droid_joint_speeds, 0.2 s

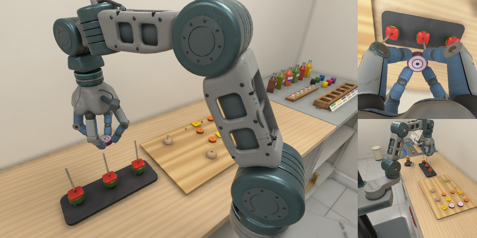R joints -21 -3 20 81 1 79 -29, 591 226 188, 0 0 -100, 61 79 0, 33, tips 0 -26 156, 26 0 156, 0 26 156, -26 0 156. Torso joints 582. Base. Camera 115 343 516, 67 -53 -52, -62 -78 -1

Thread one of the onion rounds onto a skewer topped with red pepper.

[-0.29, -0.09, 0.37, -0.45, 0.00, 0.08, 0.39, 0.89, 0.000, 0.000, 0.000, 0.000, 0.000, 0.000, 0.000, 0.000, 0.000, 0.000, 0.000, 0.000, 0.000, 0.000, 0.000, 0.00]
